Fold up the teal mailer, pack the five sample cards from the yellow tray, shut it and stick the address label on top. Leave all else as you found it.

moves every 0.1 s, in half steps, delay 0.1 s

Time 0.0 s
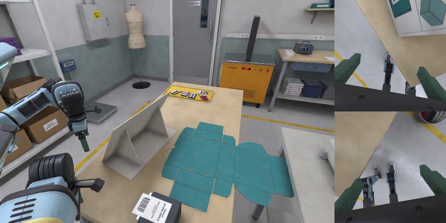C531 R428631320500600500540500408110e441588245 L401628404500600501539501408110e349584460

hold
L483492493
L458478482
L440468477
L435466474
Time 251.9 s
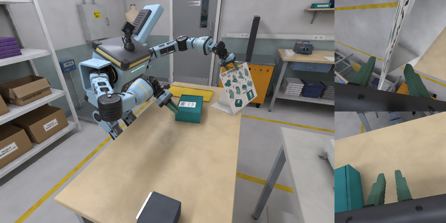C531 R509623460570564470461500408019e434585409 L622601569563577498440551561053e526557618

L500500500500500500461
hold
hold
hold
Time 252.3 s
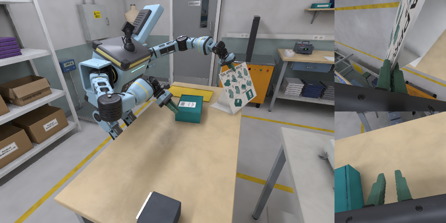C531 R509623460570564470461500408019e434585409 L622601569563577498440551562003e526557618

hold
L502496501
L502488501
L502474501
L500462500
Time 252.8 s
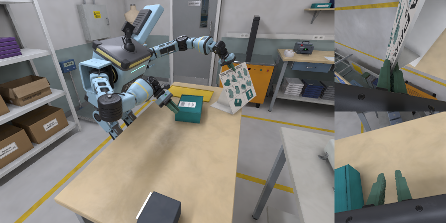C531 R509623460570564470461500408019e434586409 L622600570563578499439550562003e526557618

L500450500
L501444498
L501440498
L500442500
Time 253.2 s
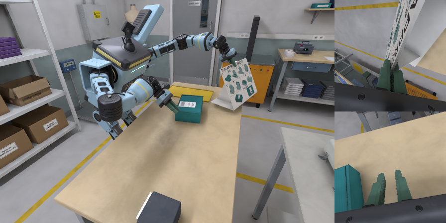C531 R509623460570564470461500408019e434585409 L622591570563578498439550562003e525554617

L500440500
L501444498499500497500
L500452500
L500464500
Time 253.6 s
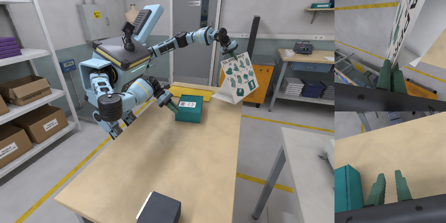C531 R509623460570564470461500408019e434585409 L622579570563578498439550561003e525550614

L500480500499500497500
hold
hold
L500498500
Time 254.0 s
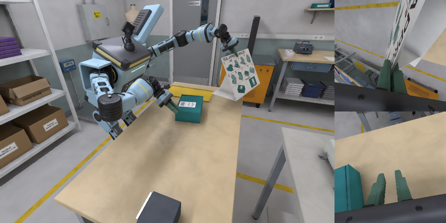C531 R509623460570564470461500408019e434585409 L622574570563577498440551561003e524548613

B499500494
B498499484
B496498472
B495497461
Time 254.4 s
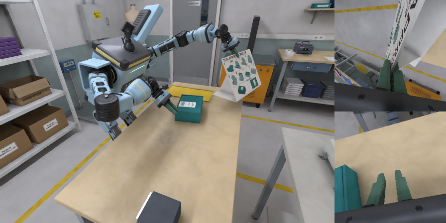C531 R506623457569564468458500409019e430585409 L622574563563577496441551563003e525548610

B494497450
B492497442
B491496435
B490496429
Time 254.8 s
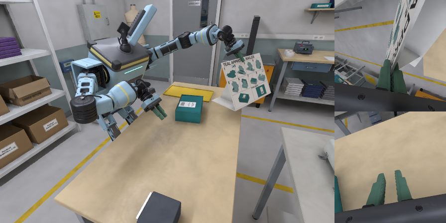C531 R487623443563564457444500417019e407585407 L618574529562577486452551572003e530548593

B490496424
B490496422
B490496422
B490495423
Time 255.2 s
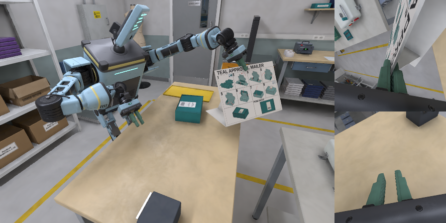C531 R456623428552564444427500432019e371585411 L603574482557577473470551581003e532548565

B490495426
B491496431
B492497438
B493497446
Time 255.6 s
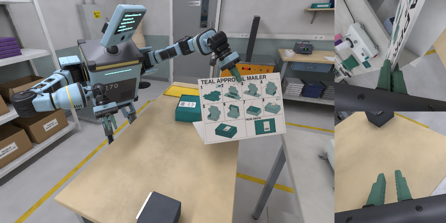C531 R424623420539564434414500450019e336585423 L579574441550577461488551585003e527548537

B494497455
B495498465
B497499476
B498499488
